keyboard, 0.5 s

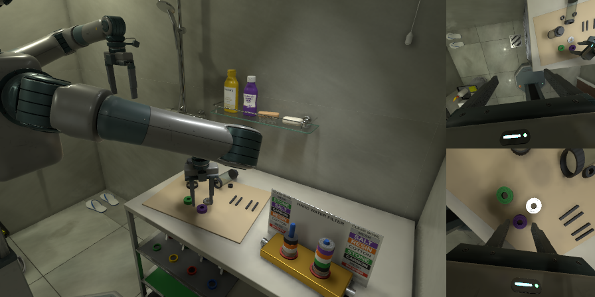R -81 626 860, 0 100 0, 98 0 18, 60. L -420 233 1082, 0 100 0, 82 0 -57, 128. Base. Camera 678, 0 41 91, 100 -1 0

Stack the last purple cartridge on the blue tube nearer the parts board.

R> a1 f23 w1
